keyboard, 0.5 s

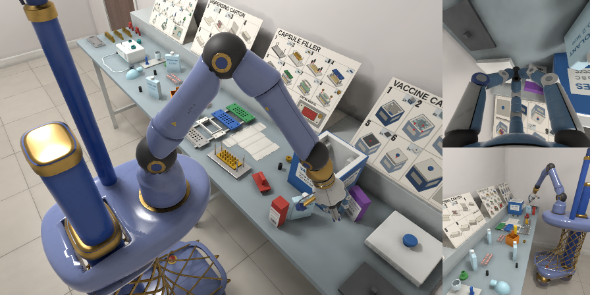R 343 752 504, 45 89 -7, 13 1 99, 9, tips 0 -13 146, 11 6 146, -11 6 146. Base. Camera 906, 0 69 72, 100 0 0

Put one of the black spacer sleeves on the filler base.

> a42 r16 w112 k2 q16 l2 x1 thumb 0 3 -2 index -4 -3 -5 middle 4 -1 -4
